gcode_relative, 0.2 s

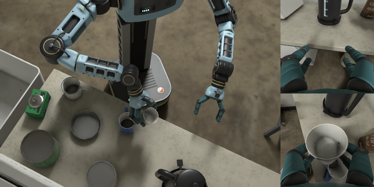R 534 -184 154, 59 13 -79, 44 -88 18, 54, tips 19 -36 131, 19 35 131, -19 35 131, -19 -37 131. L 589 101 79, 66 -52 -55, -61 -79 0, 88, tips 19 52 131, 19 -52 131, -19 -52 131, -19 52 131. Camera 878 -375 1354, -35 16 -92, 33 94 4

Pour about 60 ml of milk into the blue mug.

T1 G91 G1 X-23.0 Y-28.5 Z8.1 A-6.0 B3.3 C-3.7 S39.9
T2 G91 G1 X0.0 Y0.0 Z0.0 A0.0 B0.0 C0.0 S87.9
